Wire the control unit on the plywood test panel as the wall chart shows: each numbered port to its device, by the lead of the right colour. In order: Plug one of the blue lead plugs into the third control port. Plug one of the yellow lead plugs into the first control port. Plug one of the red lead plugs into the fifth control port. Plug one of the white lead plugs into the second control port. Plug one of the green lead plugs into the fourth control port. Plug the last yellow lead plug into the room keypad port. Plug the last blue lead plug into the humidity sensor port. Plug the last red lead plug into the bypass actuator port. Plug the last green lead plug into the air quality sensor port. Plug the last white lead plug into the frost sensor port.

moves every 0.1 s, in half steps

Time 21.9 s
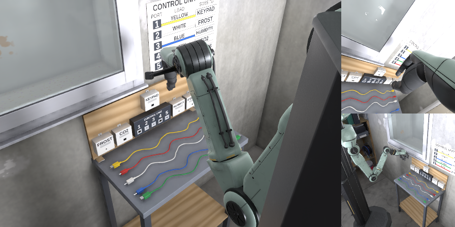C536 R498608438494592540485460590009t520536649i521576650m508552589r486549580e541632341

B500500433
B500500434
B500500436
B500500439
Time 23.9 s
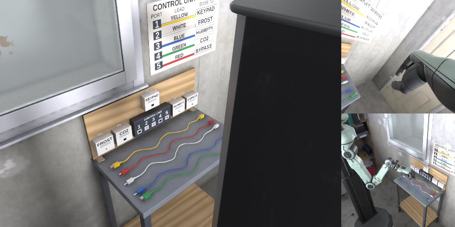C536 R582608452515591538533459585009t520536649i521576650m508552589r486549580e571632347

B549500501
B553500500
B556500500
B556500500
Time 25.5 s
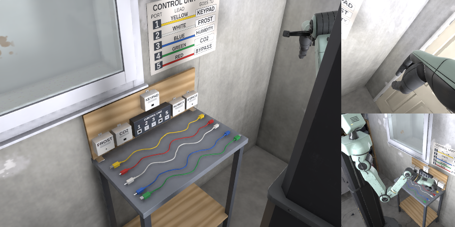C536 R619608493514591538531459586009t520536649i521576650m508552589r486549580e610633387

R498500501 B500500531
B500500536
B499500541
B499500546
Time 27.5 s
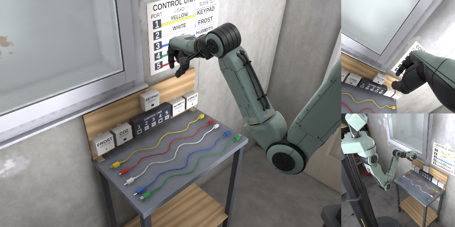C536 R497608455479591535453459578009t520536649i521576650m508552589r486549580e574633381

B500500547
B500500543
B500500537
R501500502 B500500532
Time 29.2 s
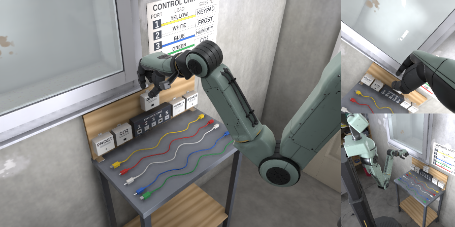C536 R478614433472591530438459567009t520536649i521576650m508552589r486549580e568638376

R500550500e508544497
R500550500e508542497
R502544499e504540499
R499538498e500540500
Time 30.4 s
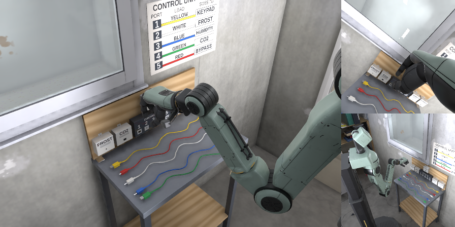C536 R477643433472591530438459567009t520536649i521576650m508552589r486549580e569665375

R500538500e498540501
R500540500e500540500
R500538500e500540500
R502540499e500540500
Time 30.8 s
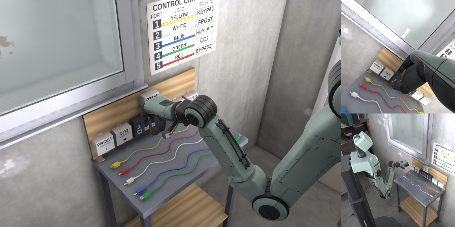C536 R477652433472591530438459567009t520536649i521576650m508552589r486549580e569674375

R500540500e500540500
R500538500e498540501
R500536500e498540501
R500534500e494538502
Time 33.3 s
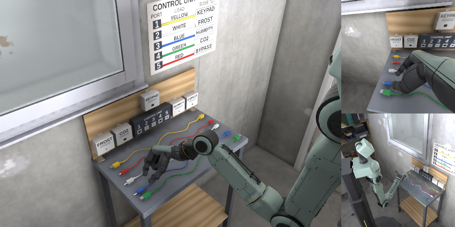C536 R475697420449579465446503584009t520536649i521576650m508552589r486549580e585691370

R500500500500500500500
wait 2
R485512486500498500500
R470526474500496500500
R470536474
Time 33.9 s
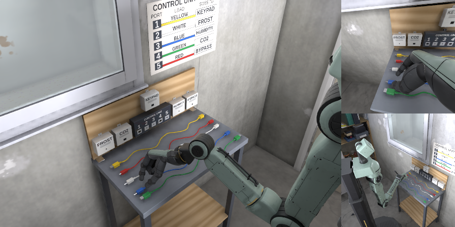C536 R470701417450579464445503583009t520536649i521576650m508552589r486549580e585691370

R476538481
R488534489500500500500
R497526497
R501514497
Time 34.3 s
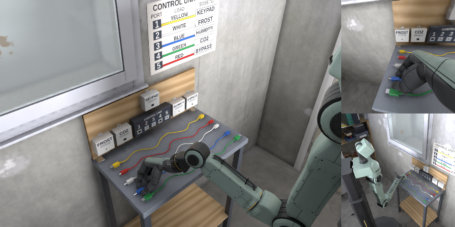C536 R468707415450579464445503583009t520536649i521576650m508552589r486549580e586691369

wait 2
Rt499500500
Rt499502500i499499500
Rt499505500i500496500
hold
Rt500505500i501495500
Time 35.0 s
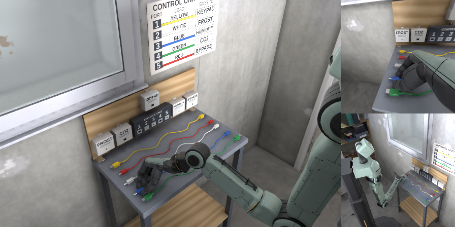C536 R468707415450579464445503583005t520539649i521574650m508552589r486549580e586691369

Rt499505500i500495500
Rt499505500i500495500
Rt499501500i500499500
Rt499507498i501494498m500500499r500500499
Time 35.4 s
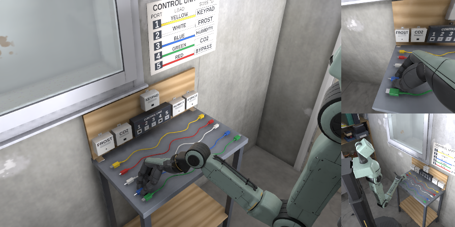C536 R468707415450579464445503583001t521541650i521571651m508552589r486549580e586691369

Rt500513495i502488495m500500496r500500496
Rt501518493i503484494
Rm500500496r500500496
Rm500500496r500500497
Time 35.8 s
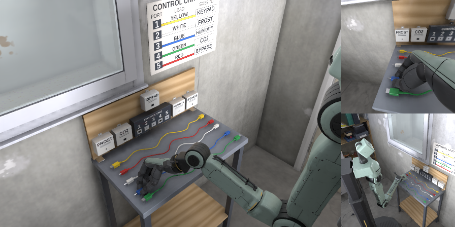C536 R468708414450579464445503583000t521543648i522569650m508552585r487549576e586691369

R501502502m500500496r500500497
Rm500500496r500501497
hold
R500498500m500500496r500501497
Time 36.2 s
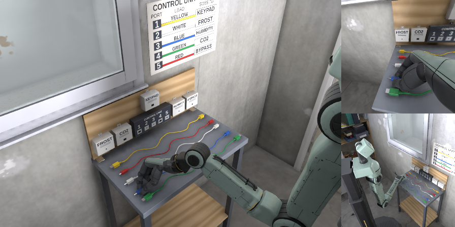C536 R468708415450579464445503583000t521543648i522569650m508553580r486550572e586691369

R500476500
R501448502500502500500t500514496i502487496m500501497r500501497
R503422508500516500500t500509498i501492498m500501498r500501497
R506410517500532500500t500508498m500501498r500501498
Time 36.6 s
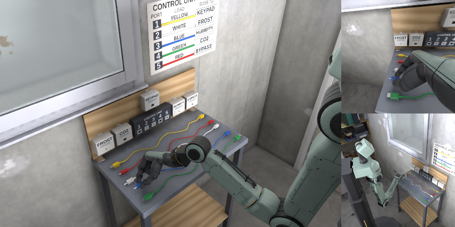C536 R468700415449579465447503585000t520543648i522570650m508553577r486550569e583691370

R513426536500544500500t501510497i501490497r500501499
R517450554500552500500t501511497i502488496
R517472560500554500500t501513496i502487495
R517488560500554500500t501515495i502485495
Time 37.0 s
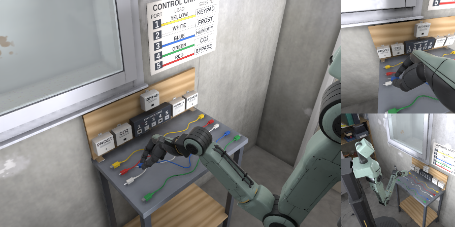C536 R471686425440578485479503598000t520543649i522570650m508554575r486552567e578690372

R517494560502554499500t502517494i502484494
R516498558501556497500
R515500556501556497500
R513500557501554497500
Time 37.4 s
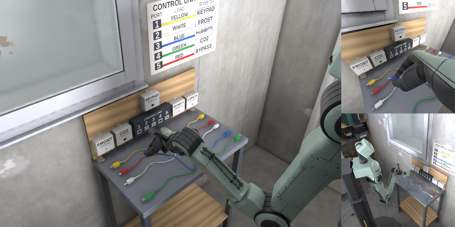C536 R475684441440579513526503597000t520543648i521570650m508554575r486552567e571689374

R512498559500554500500
R513498561500556500500
R515498567501556497500
R516498575501554497500
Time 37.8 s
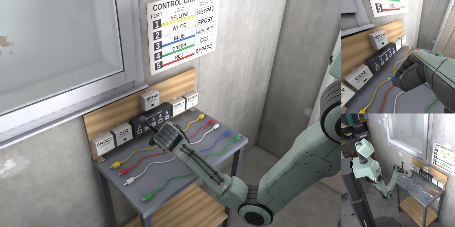C536 R479684455450579536562503578000t520544648i521570650m508554575r486552567e559685379

R520498586500550500500
R523500598500542500500
R521508596501526497500
R514520584
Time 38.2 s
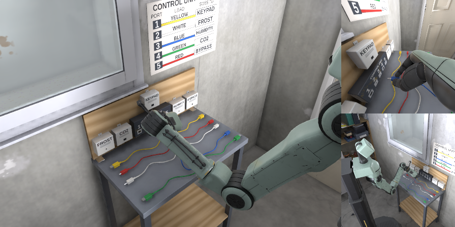C536 R484685476464579550583503556000t520544648i521570650m508554575r486552567e549679389

R505534562
R497542539
R493540522
R493530511
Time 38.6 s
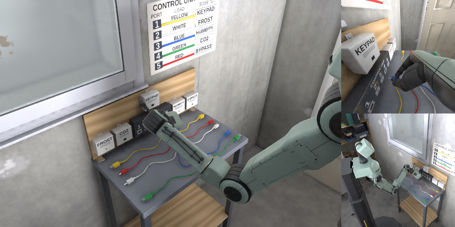C536 R485692486465579550583502555000t520544648i521570650m508554575r486552567e549678393

R495516504
R498504501t501513496i502486495
Rt501508498i501491497
Rt501506498i501493498
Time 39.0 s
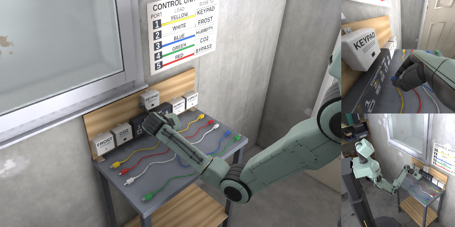C536 R484695487464579550583502555000t520543649i521570650m508554575r486552567e549678393

Rt501507498
hold
hold
R497500503
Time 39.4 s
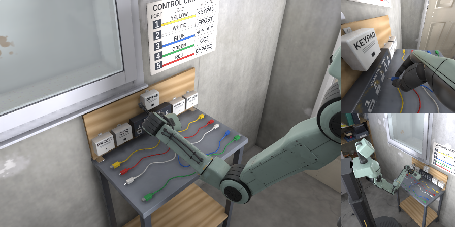C536 R484695487464579550583502555000t520542649i521570650m508554575r486552567e549678393

R494500508
R491498512
R491498510
R493500509
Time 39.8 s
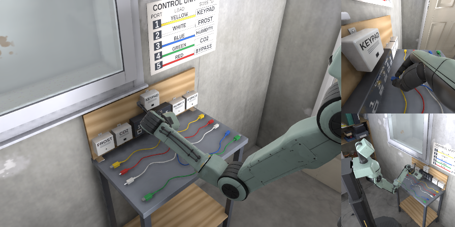C536 R482695489464579550583502555000t520542649i521570650m508554575r486552567e547676395

R493500509501498502500
R492498507
R494500506500500500500
R494500506
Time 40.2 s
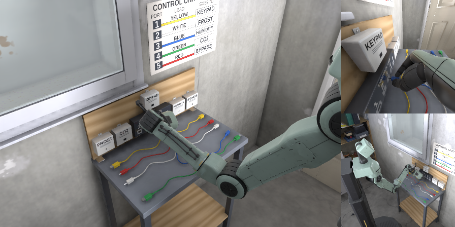C536 R480695491464579550583503556000t520542649i521570650m508554575r486552567e546675396

R495500504
R497500503t501509497i501491497
Rt502511497i502489496
Rt503512497i502488496
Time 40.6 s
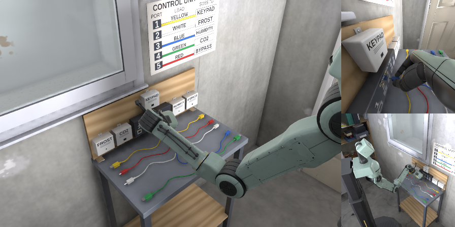C536 R480695491464579550583503556000t519543648i521570650m508554575r486552567e546675396

Rt503514496i502486495
Rt504519494i503481493m500500501
R497502503t505530487i506470486r500500501
R495502504t506535484i507465483
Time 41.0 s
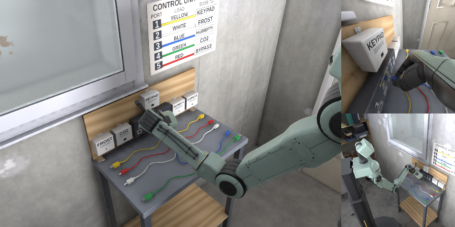C536 R480695492464579550583503556000t519544648i521570650m508554576r486552568e545675396

R491500505i507465482
R488502508r500500499
R487504511
R487502511
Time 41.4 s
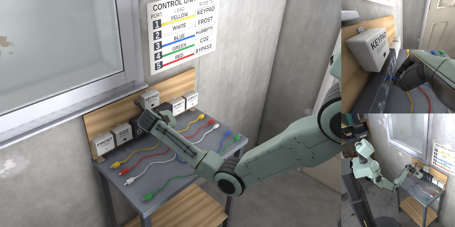C536 R479695493464579550583502555000t519545648i521570650m508554576r486552567e544674397

R485502512
R483504512
R485506512
R488504508t506534484m500500499
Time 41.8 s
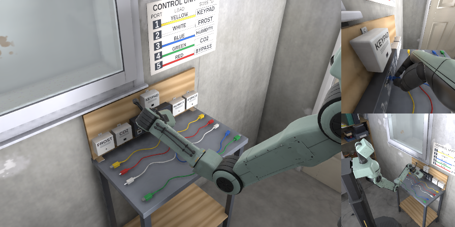C536 R478695494464579550583502555000t518546648i521570650m508554576r486552567e543673398

hold
hold
hold
R494504502
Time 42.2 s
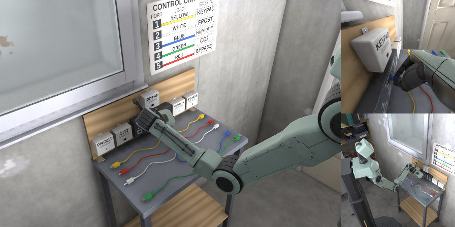C536 R478695494464579550583503555000t517546647i521570650m508554575r486552567e543672398

R501504497
R503504497
R503502497t505526489i505472488
Rt501509497i501490497
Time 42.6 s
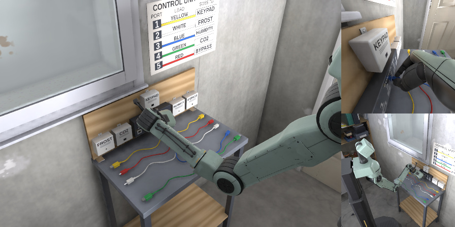C536 R478695493464578550583503556000t518545648i522570650m508554575r486552567e544673398

R502502499t499500500i500501500
Rt499500500
R502500499t500500499i500501500
R500498500t500500499
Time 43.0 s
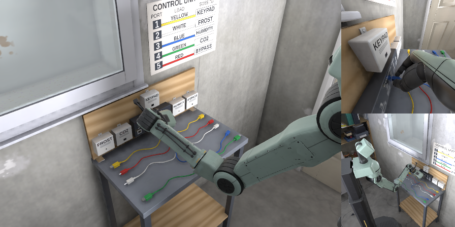C536 R478695493464579550583503556001t518543648i522573650m508554575r486552567e544673398

R500494500t500498499i500502499
Rt500493500i499505499m500498503r500499503
Rt501493501i499506500m500499505r500499506
Ri499503500m500497507r500499506
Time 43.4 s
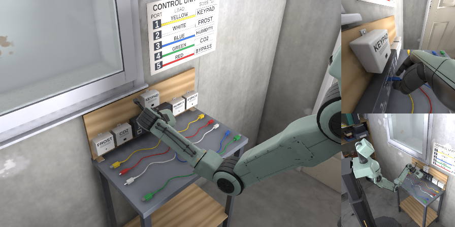C536 R478694493464579550583503556009t518537648i521578650m508552579r486550572e544673398

Ri500499501m500500508r500499507
R502496499t501498500i500499500r500499506
R507478491t501499500m500501503r500498505
R510456480500498500500m500500503r500499503
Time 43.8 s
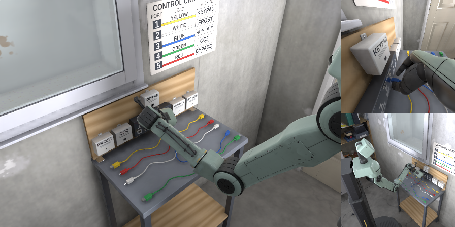C536 R479692492464579550583503556011t519535648i521577650m508552586r487549578e544674397

R500446464500484500500i500501500m500500503
R489448451500468500500
R478466448500458500500m499501502
R469486454500452500500
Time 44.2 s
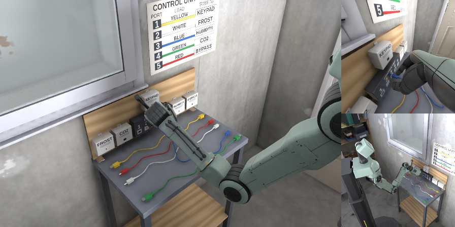C536 R476682482454579541569503572012t519535648i521578650m508552589r487549580e548677393

R465498461500448500500
R467502467500448500500
R468502469499448503500
R468502469499448503500
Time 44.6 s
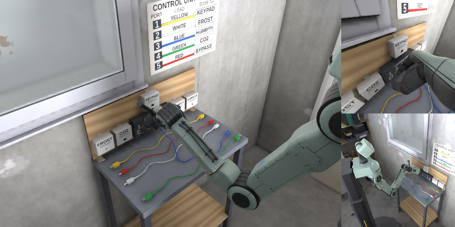C536 R467682472441579517531503595012t519535648i521578650m507553589r487549580e555681390

R469502471501448502500
R469504473500448500500
R467504471498448501500
R466504469499448503500
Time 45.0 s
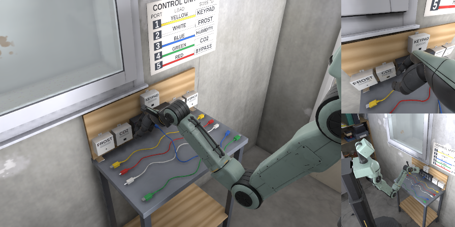C536 R460682465439579496497503600012t519535648i521578650m507553589r487549580e558682391

R464506468499448503500
R460510465498448501500
R458522464498450501500
R458534464499454503500
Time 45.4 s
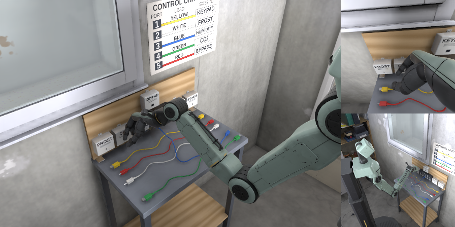C536 R452685456445579472458503591012t519535648i521578650m507553589r487549580e557680396

R472546476499468503500
R487552488500484500500
R494544496
R497532499
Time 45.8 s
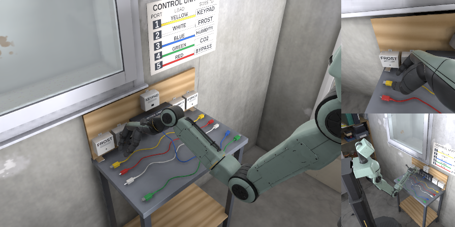C536 R448696452450579464444503583012t519535648i521578650m507553589r487549580e557680396

R500518500
hold
hold
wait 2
R483514489
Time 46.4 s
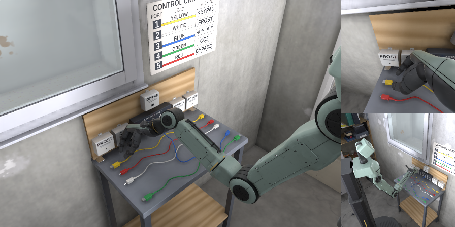C536 R447697452450579464445503583012t519535648i521578650m507553589r487549580e557680395

R467528480
R467536478
R475538483
R487534492
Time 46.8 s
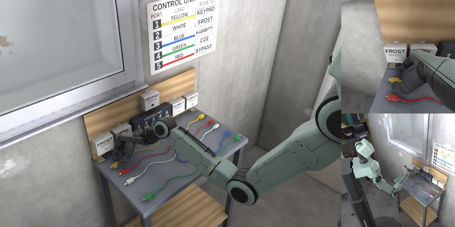C536 R441705448450579464445503583012t519535648i521578650m507553589r487549580e555680394

R497524499
R502512499
R500504500
hold
Ri499500500
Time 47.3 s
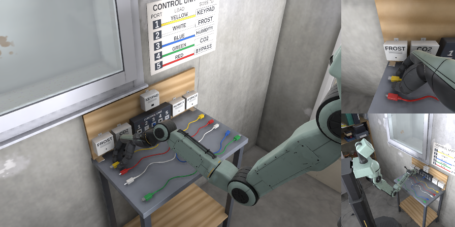C536 R440707448450579464445503583012t520535648i521578650m507553589r487549580e556680393

Rt500501500i499499500
Rt500504500i500496500
hold
Rt500504500i501495500
Rt499503500i500495500
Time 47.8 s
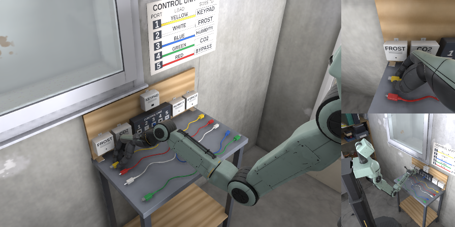C536 R440707448450579464445503583006t520539648i521574650m507553590r487549580e556680393

Rt499503500i500495500
Rt499504500i500495500
Rt500503499i501496499
Rt500509497i501491496m501500497r500500497
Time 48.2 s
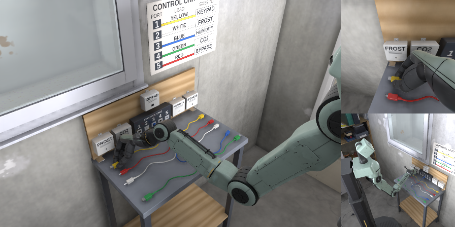C536 R440707448450579464445503583004t520539649i521571651m507553590r487549580e556680393

Rt501515495i502485494m501500496r500500496
Rt501516495
Rt501516495m500500496r500500497
Ri502486495m500500496r500500497
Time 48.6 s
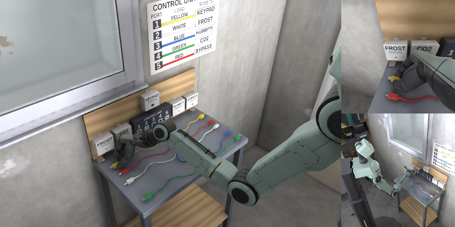C536 R441708448450579464445503583002t521540648i521570650m508553585r487549575e556680393

Rm500500496r500500497
Rm500500496r500501497
R500498500t500515495m500500496r500501497
R503476497500504500500
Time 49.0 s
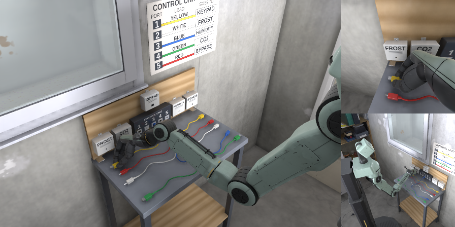C536 R441707448450579464445503584002t520540648i521570650m508553579r487550571e556680393

R506450494500508500500t500513496i502488496m500500497r500501497
R511436490500524500500t501511497i502489497m500501497r500501497
R516436490500544500500t501513496i502488496
R520444497500552500500t501514496i502486495r500501499
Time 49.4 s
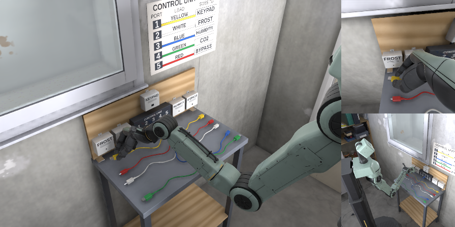C536 R443693447442579477467503594003t520541648i522570650m508554576r487551568e556682389

R522454503500552500500t501515495i502485494
R525464510499554498500i503485495
R526474514499554498500t502515495
R526482519500554500500
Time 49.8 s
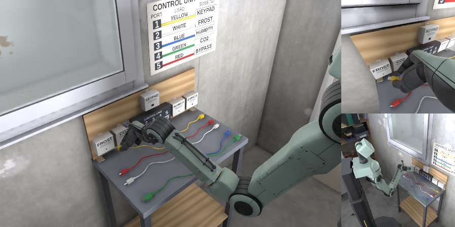C536 R448687450438579499502503600002t520541648i522570650m508554576r486551568e555682384

R526486521500554500500
R527490522499554498500
R528494524499554498500
R528498526501554497500
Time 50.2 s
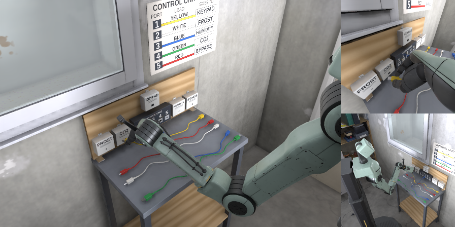C536 R456684456444578526547504588002t520541648i522570650m508554576r486551568e549680383

R528500526501554497500
R530500532499554498500
R535500539499552498500
R541508549499544498500
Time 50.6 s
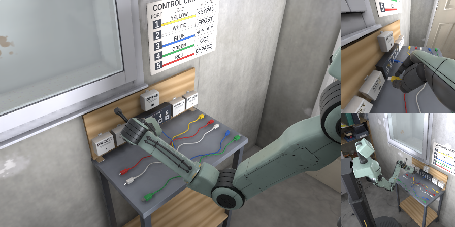C536 R464684465458578546577504564002t520541648i522570650m508554576r486551568e540675386

R543520555499532498500
R527534548499516498500t502512497i501487496
R510542535t502510497i501489496
R500540519t502509498i501490497
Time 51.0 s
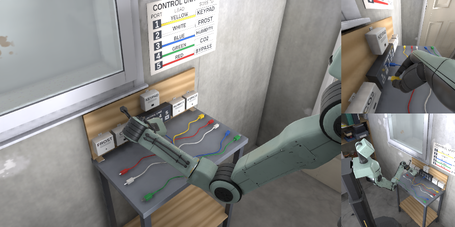C536 R469692474464579550583503555003t520540648i522570650m508554576r486551568e539673390

R495530510t502511497i502489496
R497516503t502513496i502488496
Rt501508498i501493498
R503500501t500506498i500495498
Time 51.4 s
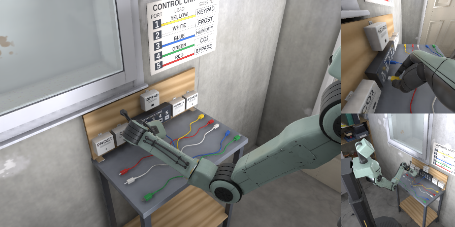C536 R468695475464579550583503555003t521540648i522570650m508554576r486551568e540673390

Ri500494498
hold
R499500498
hold
hold
